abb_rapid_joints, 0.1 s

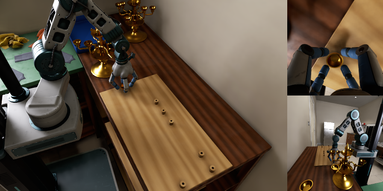R joints -71 67 26 128 0 26 100, 418 180 43, 0 0 -100, -10 -99 0, 50, tips 0 -34 157, 34 0 158, 0 35 157, -36 0 158. Torso joints 594. Base. Camera 223 -656 853, 24 65 -72, 94 -35 -1
MoveAbsJ [-71.3,66.9,25.8,128.0,0.2,26.0,100.3], vmax, fine, tool0;
g_MoveTo 50.0;
Set_thumb [0.0,-34.1,157.4];
Set_index [33.5,0.0,157.7];
Set_middle [0.0,35.0,157.2];
Set_ring [-35.9,0.0,157.7];
Set_torso [594.3];
Set_base [0.0,0.0,0.0];

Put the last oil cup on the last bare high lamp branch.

g_MoveTo 42.4;
Set_thumb [0.0,-29.2,157.4];
Set_index [27.7,0.0,157.7];
Set_middle [0.0,31.0,157.2];
Set_ring [-30.5,0.0,157.7];
